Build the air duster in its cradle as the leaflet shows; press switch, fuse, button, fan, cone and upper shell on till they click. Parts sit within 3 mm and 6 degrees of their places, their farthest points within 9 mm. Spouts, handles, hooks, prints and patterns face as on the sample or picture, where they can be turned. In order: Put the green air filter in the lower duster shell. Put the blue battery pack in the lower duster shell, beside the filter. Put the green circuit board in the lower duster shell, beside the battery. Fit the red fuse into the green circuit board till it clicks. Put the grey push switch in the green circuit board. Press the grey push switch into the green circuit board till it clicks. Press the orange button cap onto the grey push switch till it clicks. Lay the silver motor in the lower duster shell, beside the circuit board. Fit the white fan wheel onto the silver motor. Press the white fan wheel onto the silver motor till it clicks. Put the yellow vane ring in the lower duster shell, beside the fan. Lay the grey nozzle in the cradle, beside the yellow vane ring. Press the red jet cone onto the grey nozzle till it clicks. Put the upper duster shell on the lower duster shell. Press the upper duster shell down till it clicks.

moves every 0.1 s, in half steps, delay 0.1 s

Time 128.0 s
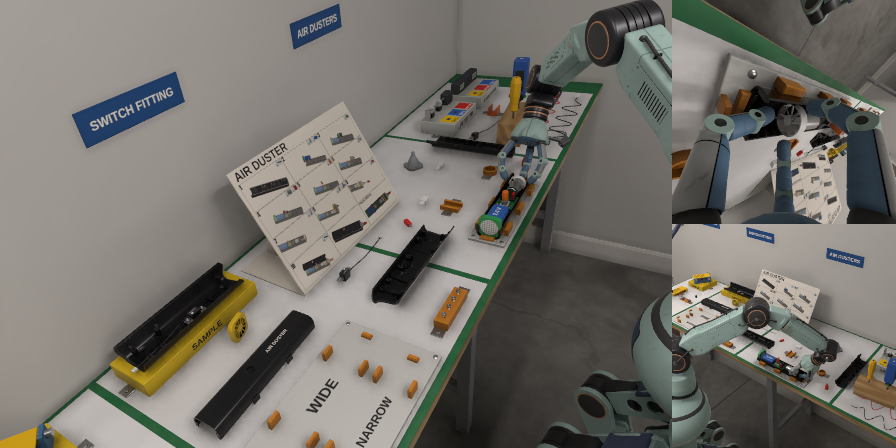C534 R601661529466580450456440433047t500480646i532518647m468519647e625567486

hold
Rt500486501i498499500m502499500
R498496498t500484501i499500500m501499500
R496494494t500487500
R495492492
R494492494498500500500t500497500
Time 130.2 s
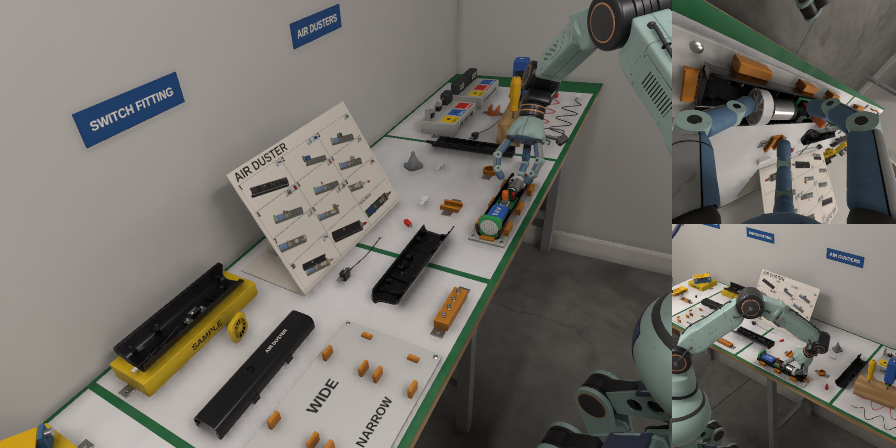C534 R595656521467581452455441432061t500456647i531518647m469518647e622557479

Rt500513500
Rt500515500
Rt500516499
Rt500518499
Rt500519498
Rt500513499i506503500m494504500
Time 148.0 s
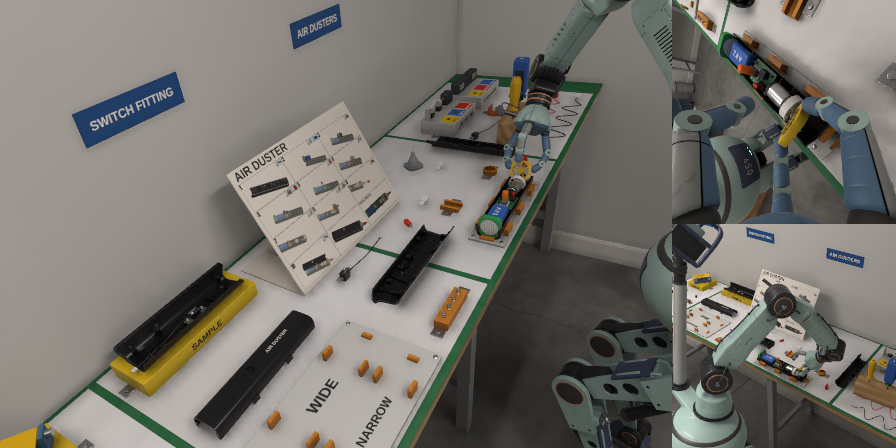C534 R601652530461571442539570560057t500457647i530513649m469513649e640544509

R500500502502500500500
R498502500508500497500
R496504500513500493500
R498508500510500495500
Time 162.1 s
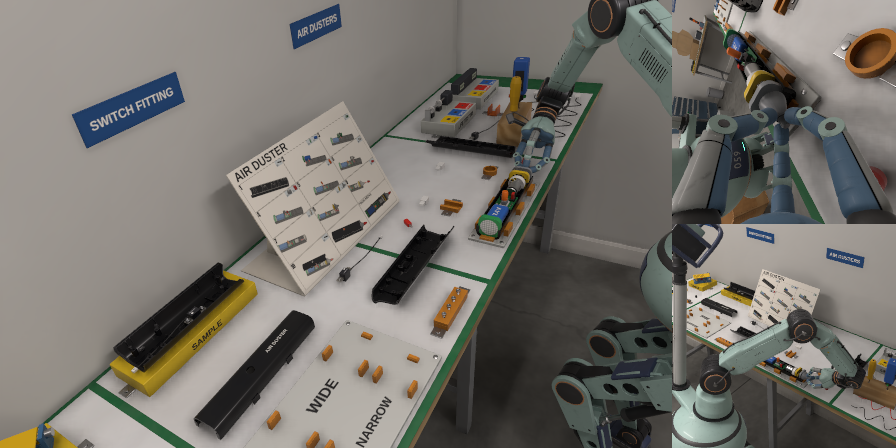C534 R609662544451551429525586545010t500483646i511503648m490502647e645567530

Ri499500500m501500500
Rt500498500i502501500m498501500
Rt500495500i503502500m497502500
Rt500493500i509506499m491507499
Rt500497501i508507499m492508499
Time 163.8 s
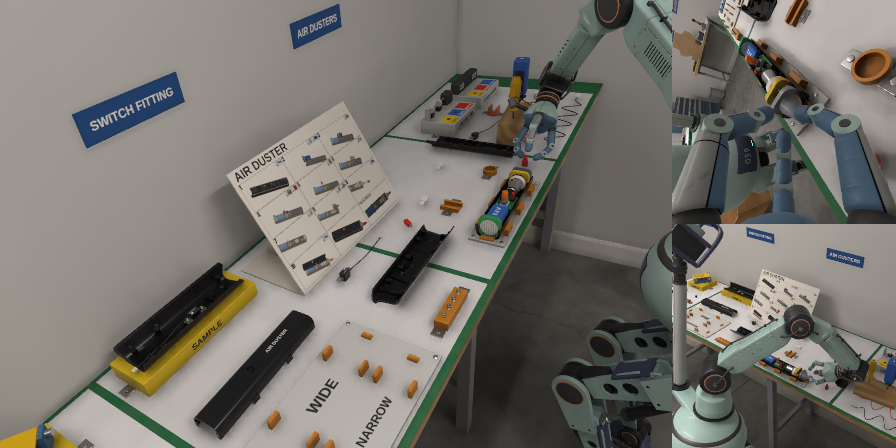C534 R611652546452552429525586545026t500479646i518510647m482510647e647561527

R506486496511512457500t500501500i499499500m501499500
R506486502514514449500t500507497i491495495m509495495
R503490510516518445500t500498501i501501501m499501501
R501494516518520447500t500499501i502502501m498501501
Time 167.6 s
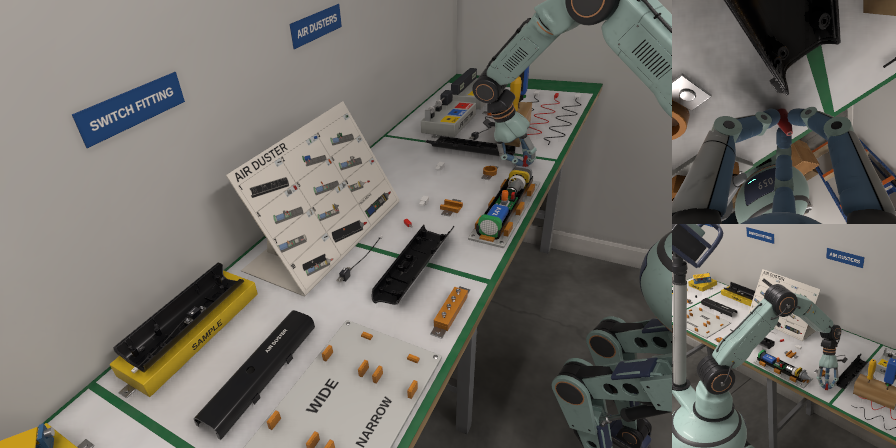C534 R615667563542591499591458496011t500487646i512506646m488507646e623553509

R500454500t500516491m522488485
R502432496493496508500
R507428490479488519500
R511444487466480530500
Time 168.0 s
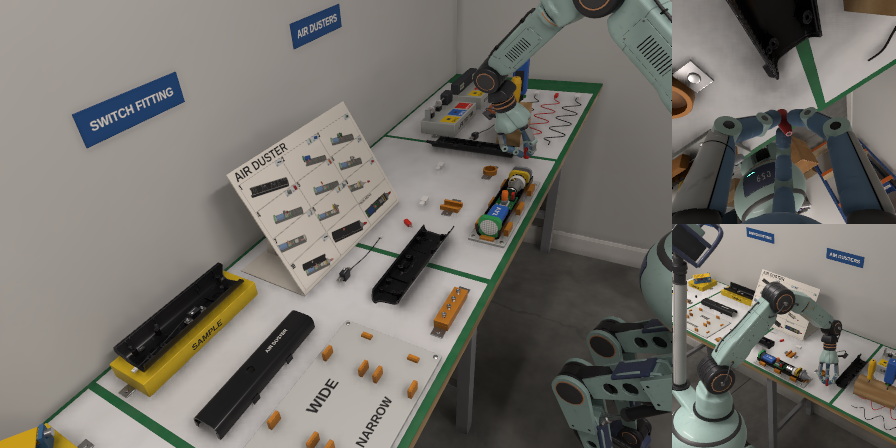C534 R614660562541591498591458497010t500488645i511506646m488506645e626548506

R511466485459476537500
R511486483461474541500
R513496483463474543500
R513500481463474545500
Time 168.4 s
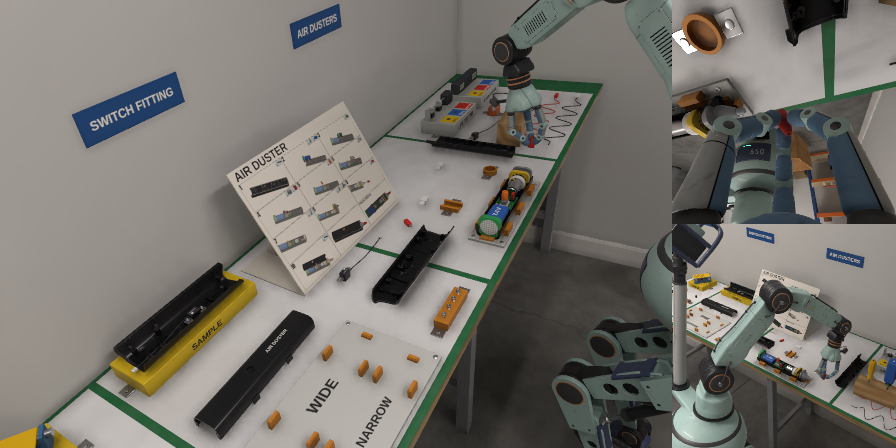C534 R616650558518596478597487522010t500488645i511506646m488506645e635543506

R513502481464474550500
R511502481468474550500
R509502483470474552500
R505504484472476554500
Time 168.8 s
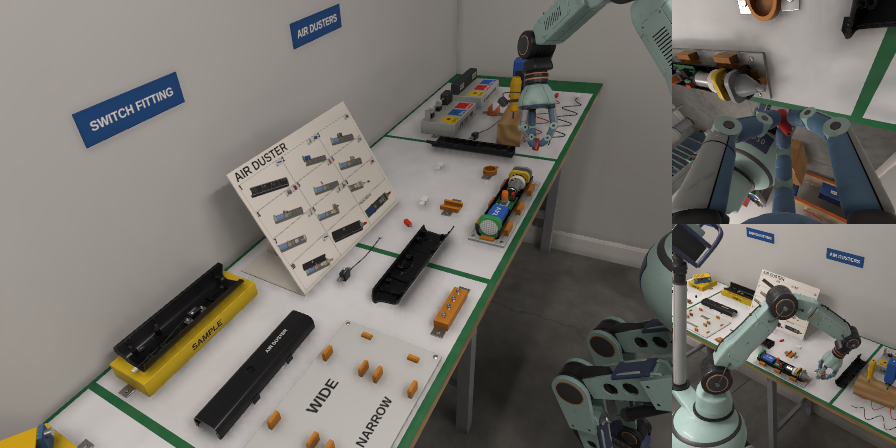C534 R618650553491589455588528539010t500488645i511506646m488506645e641546512

R501504488474480556500
R495504492476482556500i477489485m523488485
R488504495478482559500
R482514495480484559500
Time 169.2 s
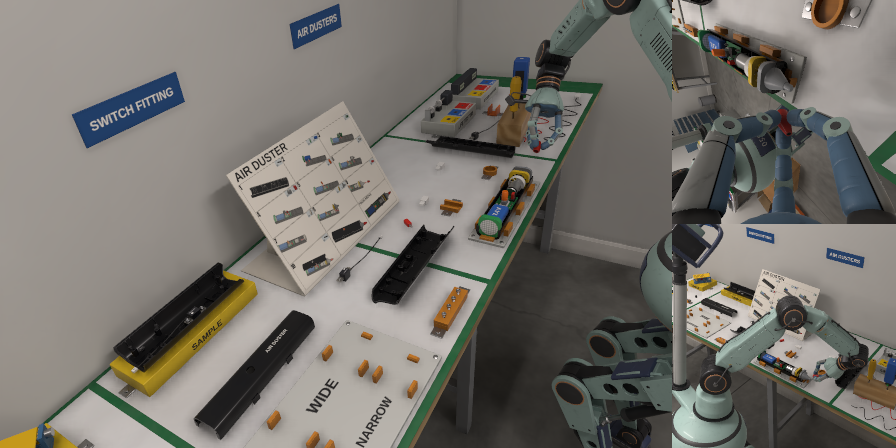C534 R617650550467570437561567542010t500488645i511506646m488506645e646554521

R482528497482488557500
R484546499487492543500
R492564499494496522500
R498556498
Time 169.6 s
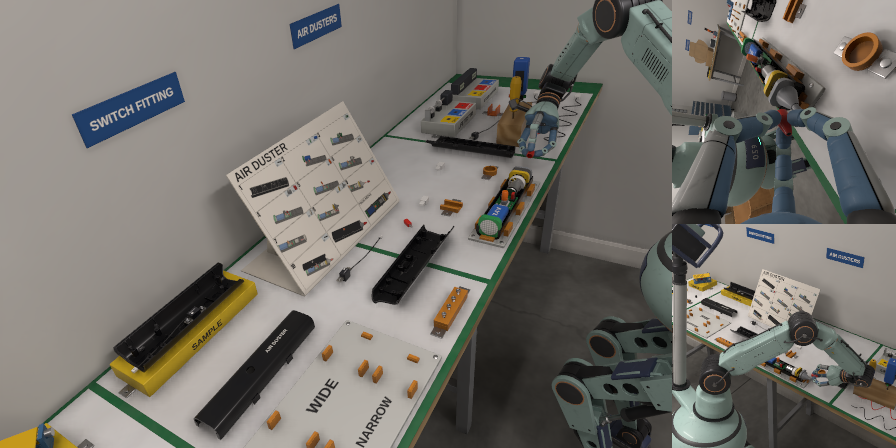C534 R613655549451545425526589537009t500488645i511506646m488506646e648569532

R500528498
hold
hold
hold
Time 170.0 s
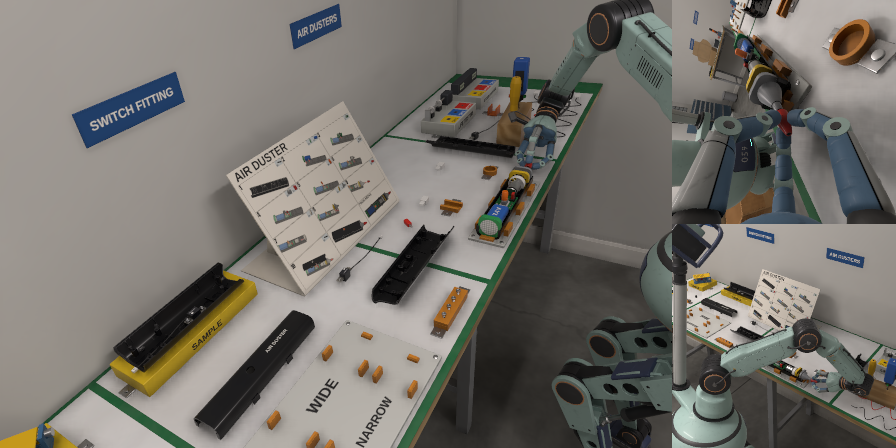C534 R613662549450543425523590536009t500488645i511506646m488506646e648575534

R500500500500500502500
R498500500502498506500
R496500498502496506500
R494500494500498504500
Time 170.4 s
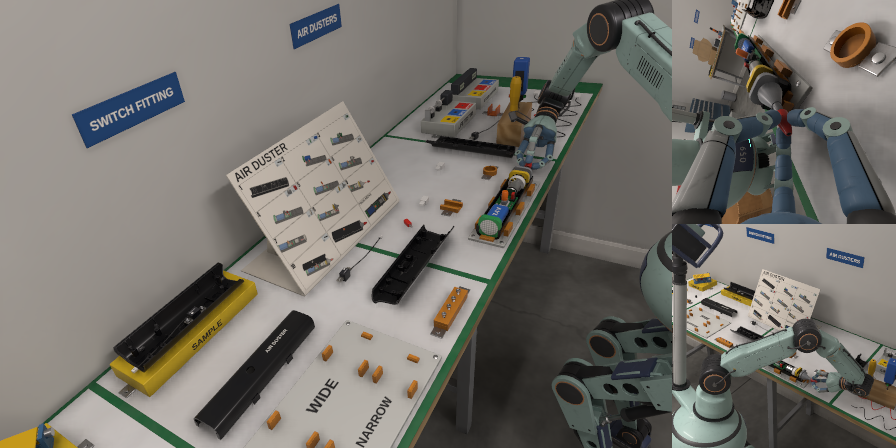C534 R613662549450542425521590537009t500488645i511506646m488506646e648575535

R495500490
R495500490
R493500489
R493500489
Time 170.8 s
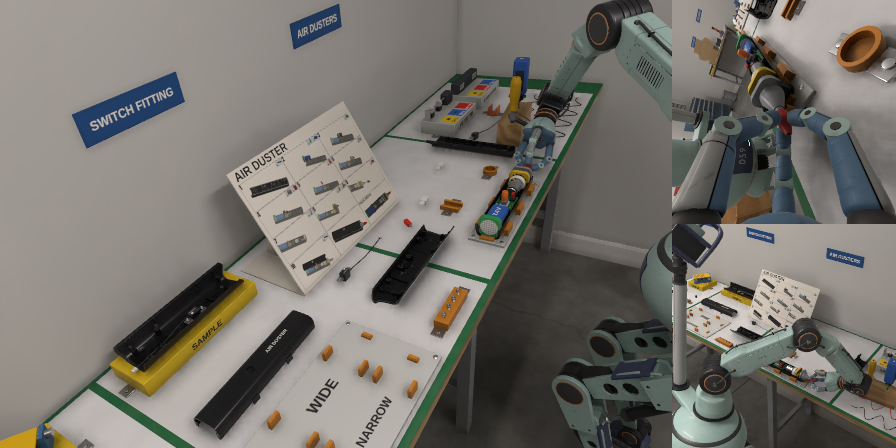C534 R612662547450542424519591537009t500488645i511506646m488506646e647575534

R495500490m523489484
R495500492
R500500500
hold
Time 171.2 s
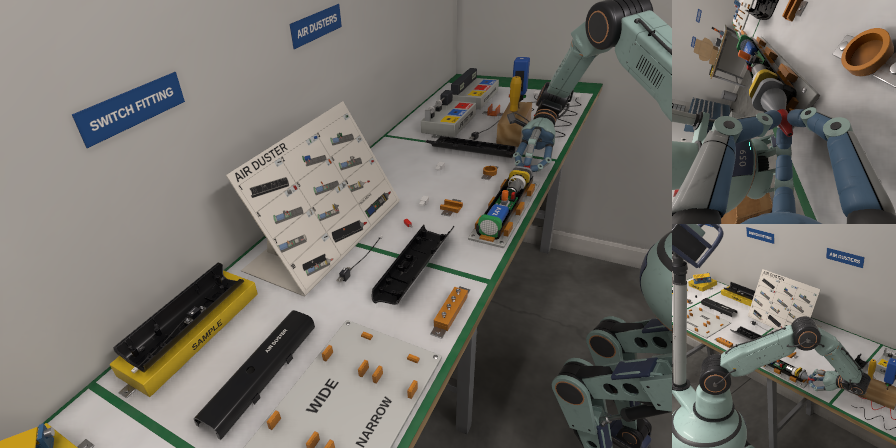C534 R611662546450542424519591537009t500488645i511507646m488507645e647573534

hold
hold
hold
hold
R495504490498500502500
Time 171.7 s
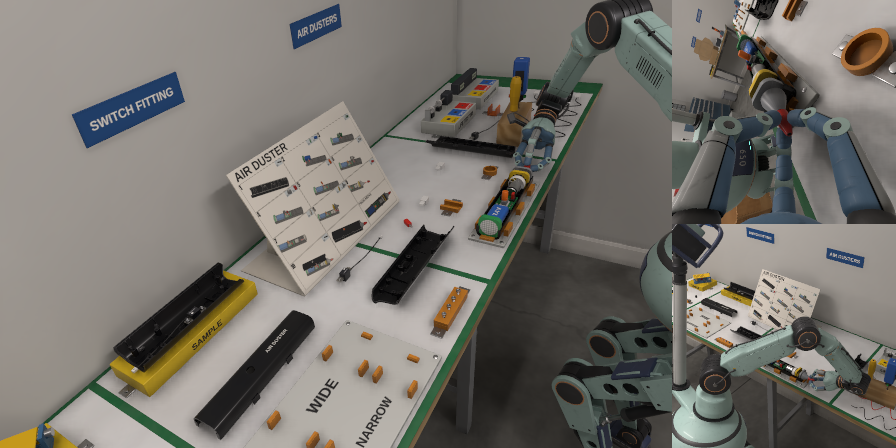C534 R611662546450542424519591537009t500488645i511507646m488507645e647574534

R487506481496500502500
R484508475496500502500
R480508470496500504500i478486484m522487485
R480508470
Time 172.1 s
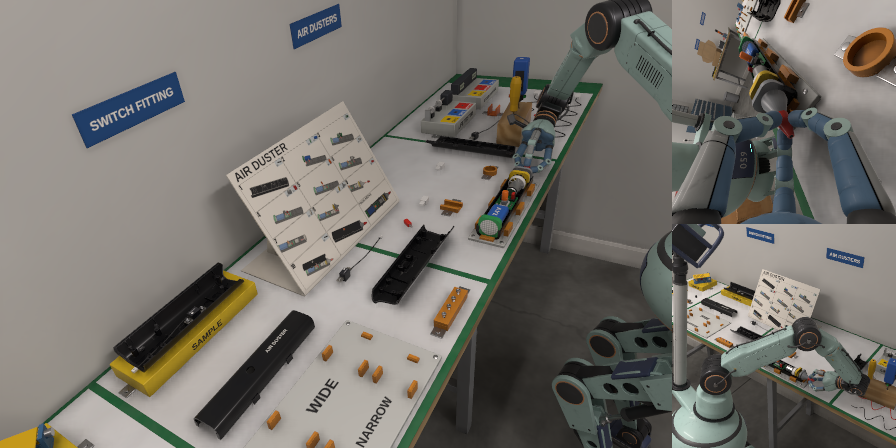C534 R610662545449539424518592535010t500489644i510508645m488508645e646574534

R484508475
R493504487498498500500
R500502500
R500502502
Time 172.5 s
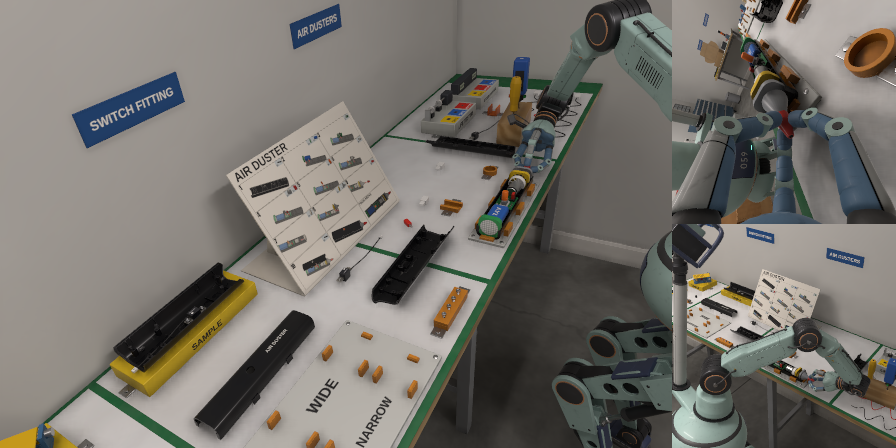C534 R610662545449538423517592534010t500489644i511508645m488508645e647575534

hold
hold
R500500500
hold
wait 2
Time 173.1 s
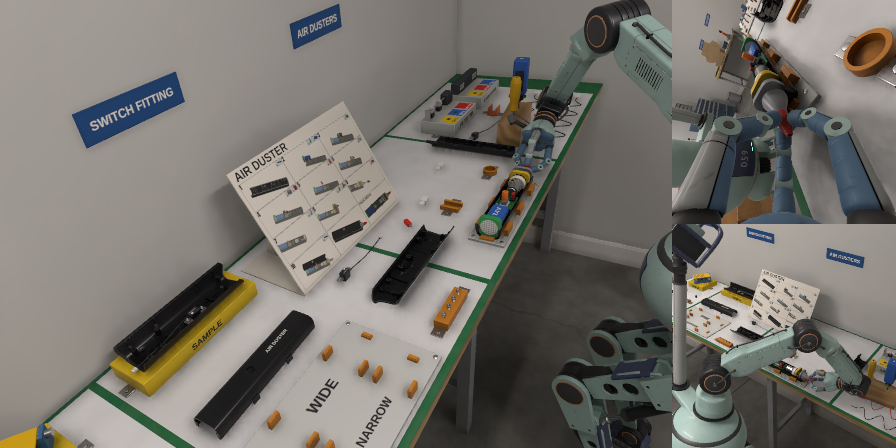C534 R611662546449538423517593534010t500488645i511507645m488507645e647576535

Rt500513493i481489488m519489488
Rt500506497i492495496m509495496
Rt500499500i501500500m499500500
Rt500497500i502501500m498501500
Rt500497500i503502500m497502500
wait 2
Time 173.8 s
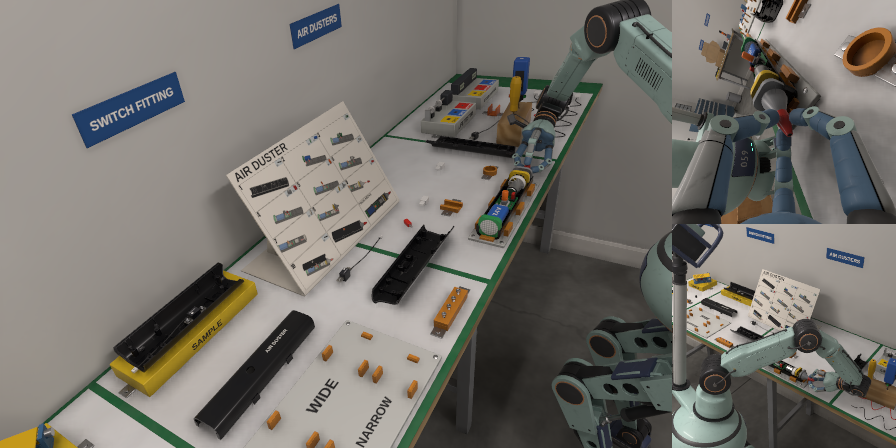C534 R611662546449538423517593534015t500485645i513508646m485508646e647576535

Rt500498501i502501500
Rt500497501i502501500
R503496508t500496501i502501500m499501500
R511488517i502500501
R516474525
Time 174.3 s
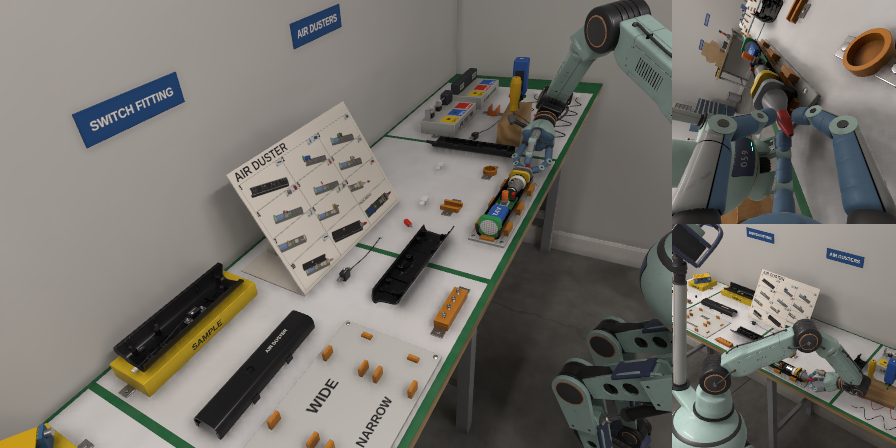C534 R611662546449538423517592534021t500482646i516510646m484509646e647576535

R518462529m499500501
R516456525
R513458517
R505472508
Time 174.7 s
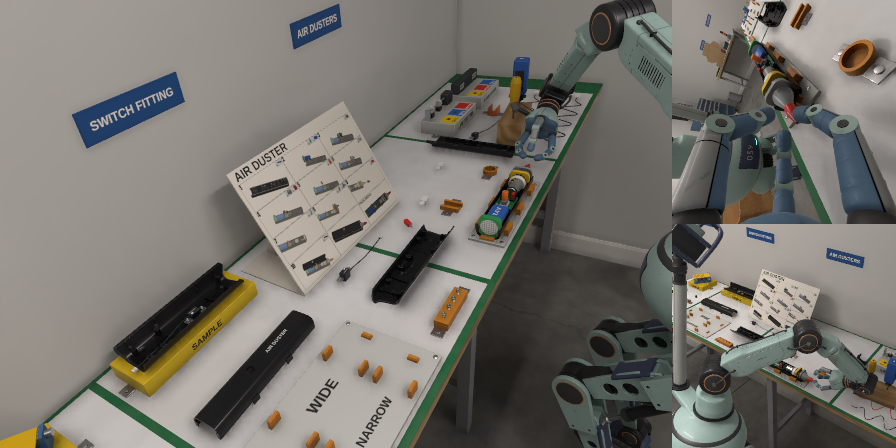C534 R615655552449538423517592534023t500480646i517510647m483510647e650574535

hold
R500500500
hold
hold
hold
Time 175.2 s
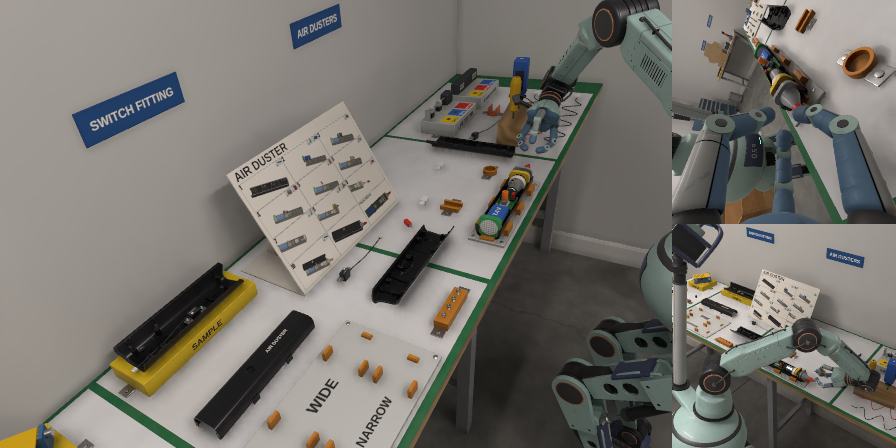C534 R615651553449538423517592534023t500480646i517510647m483510647e650573534

hold
R498500498
hold
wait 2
R500478500t500490501i508505500m492505500
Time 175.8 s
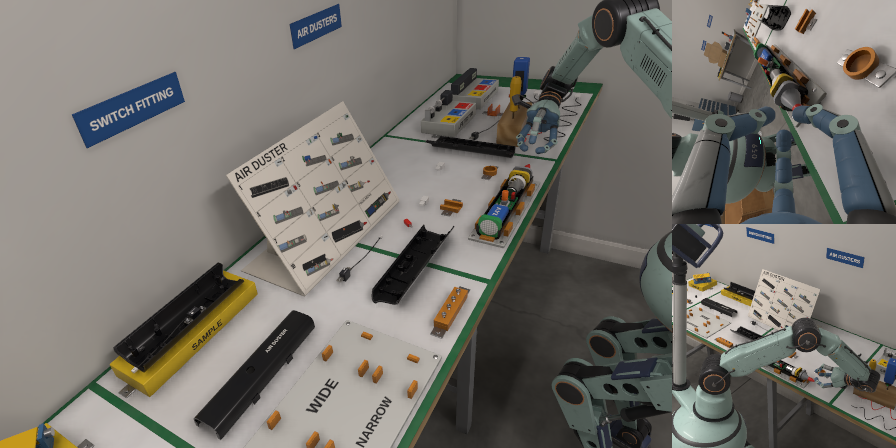C534 R615651552449538423517592534023t500480646i517510647m483510647e650573534

R502456498t500478501i519511500m482511500
R513456487504500496500t500473501i524514500m477514500
R522468476506500494500t500480500
R517482481t500490499
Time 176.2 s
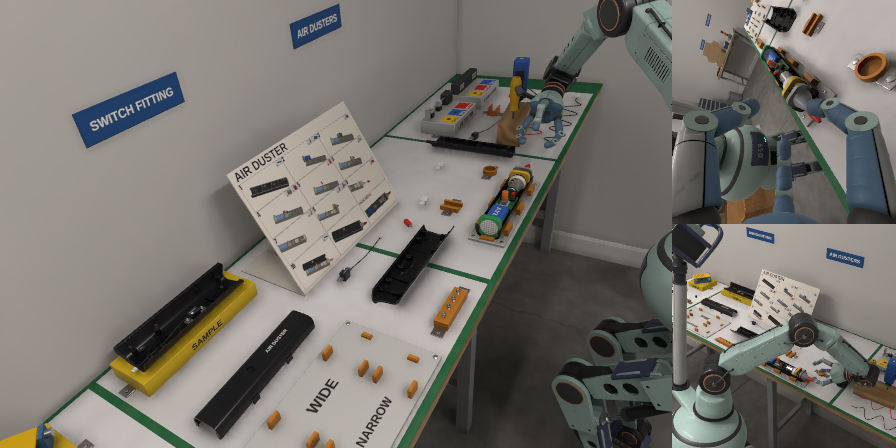C534 R617644551450540423519591536066t500458647i535520647m465520647e651567531

hold
hold
hold
B500501501
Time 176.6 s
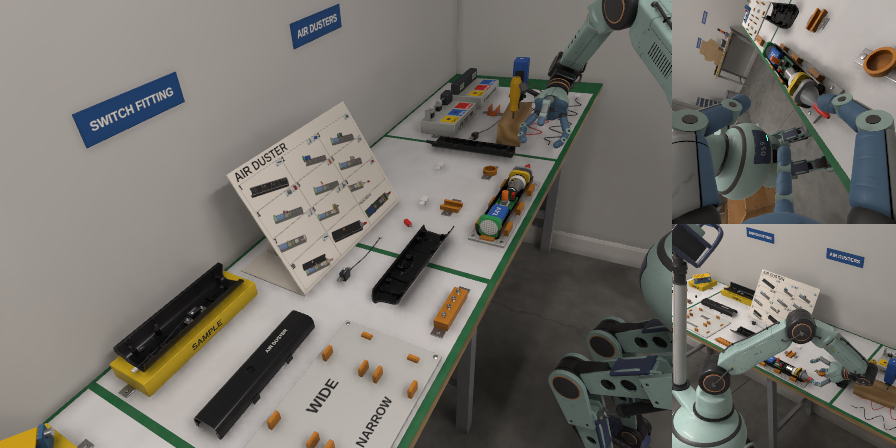C534 R619642549450541424519591537080t500452647i542524647m459524647e652563529

B499503501
B499507500
B499511500
B498516500
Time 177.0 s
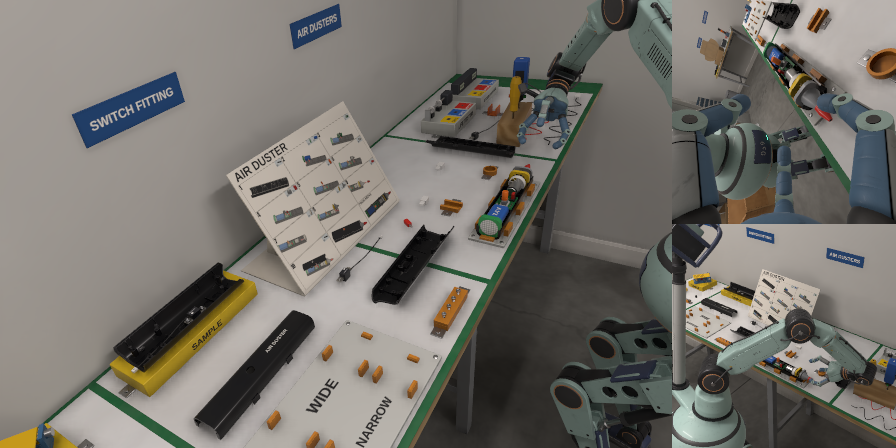C534 R617642547450541424519591537080t500452646i542524647m459524647e651563528

B497521500
B497525500
B496528500
B496531500
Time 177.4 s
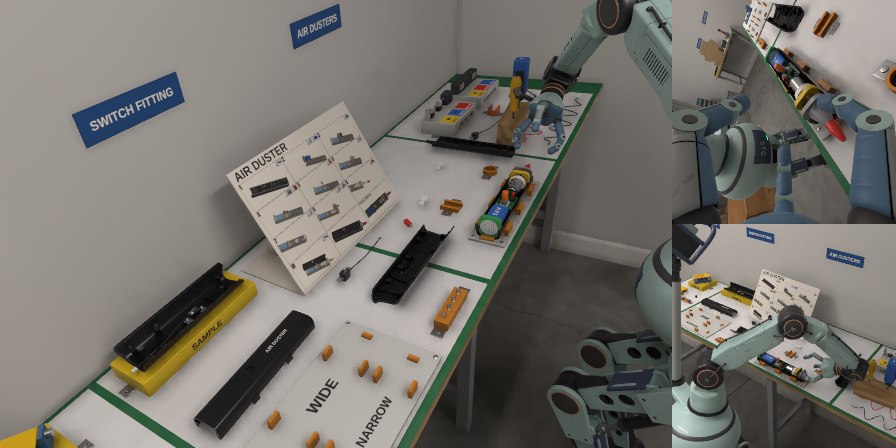C534 R612642541450541424519591537080t500452646i542524647m459524647e645563521

B496533500
B496535500
B495536500
B495537500
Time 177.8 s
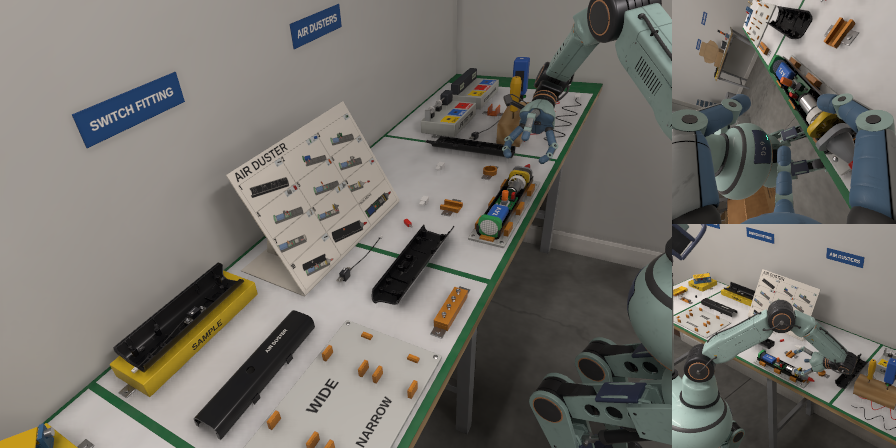C534 R602642529450541424519591537080t500452646i542524647m459524647e636563510

B495538500
B495537500
B495535500
B496534500
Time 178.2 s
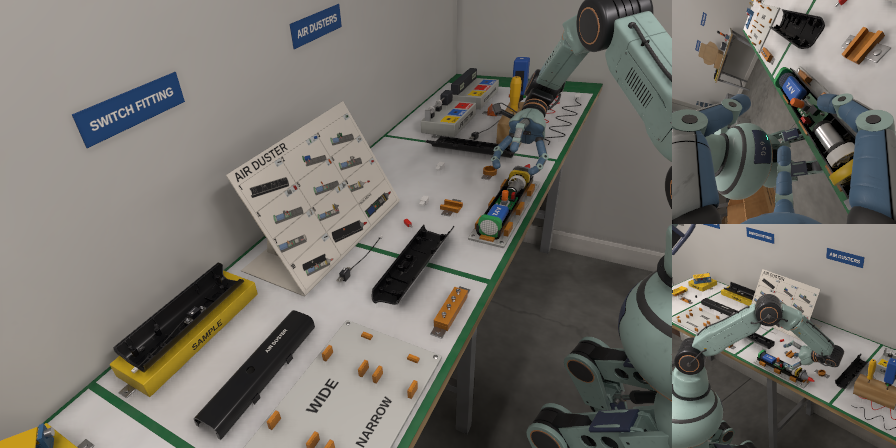C534 R591642516450541424519591537080t500452646i542524647m459524647e625563497

B496531500
B496528500
B497525500
B498521500
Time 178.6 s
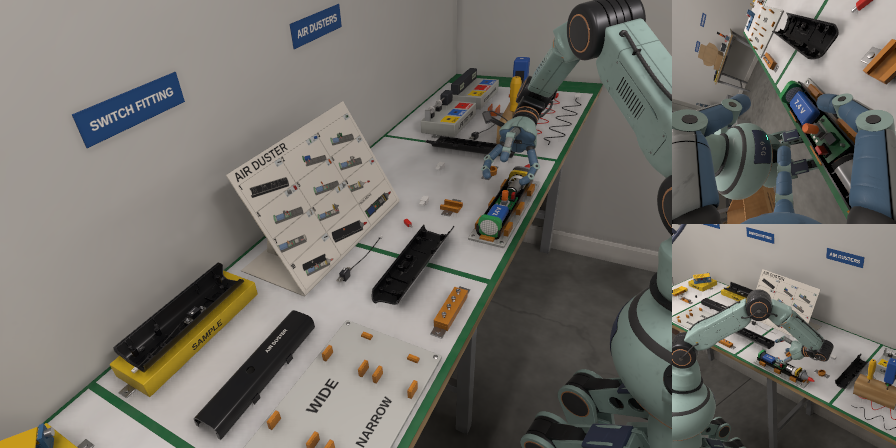C534 R583642506450541424519591537080t500452646i542524647m459524647e617563487

B498517500
B498512500
B499508500
hold
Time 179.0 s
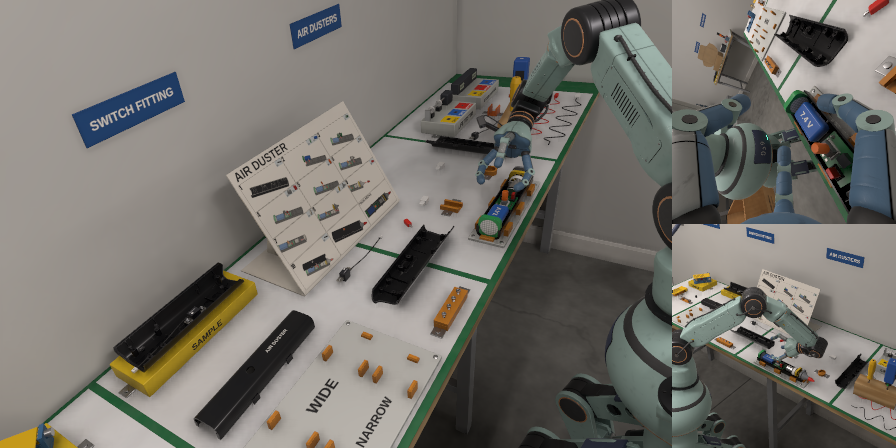C534 R578642500450541424519591537080t500452646i542524647m459524647e612563481

hold
hold
hold
hold
